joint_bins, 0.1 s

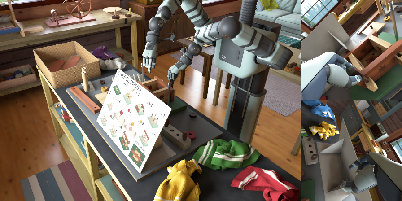R joints 149 17 30 94 17 -26 -36, 565 -101 1126, 0 1 -100, 83 56 0, 23, tips 13 15 104, 13 64 105, 6 37 62, -8 34 56. L joints 125 -19 76 105 70 13 36, 383 -160 986, 1 -19 -98, -100 5 -2, 5, tips 13 -27 105, 13 -52 105, 5 -38 52, -8 -36 48. Torso joints 736. Base. Camera 1167 745 1633, -48 -68 -55, -82 58 0

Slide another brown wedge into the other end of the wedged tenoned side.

128 128 128 128 128 128 128 73 128 128 128 128 128 128 128 128 128 128 128 128 131 130 131 128 129 124 126 28 128 129 128 128 127 128 128 128 128 128 128 128 128 128 128 128
